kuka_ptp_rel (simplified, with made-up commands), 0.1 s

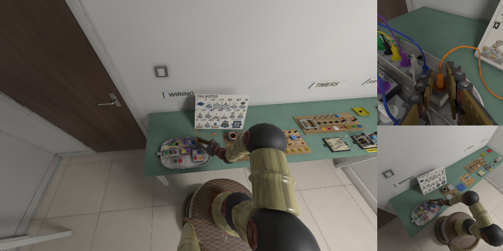R joints 14 -12 93 90 119 58 8, 484 102 65, 64 61 -47, 69 -72 1, 20. Torso joints 279. Base. Camera 47 189 938, 56 -2 -83, -3 -100 0

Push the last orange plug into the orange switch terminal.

PTP_REL {A1 1.65, A2 -1.56, A3 -1.13, A4 2.41, A5 -1.85, A6 0.10, A7 0.42}
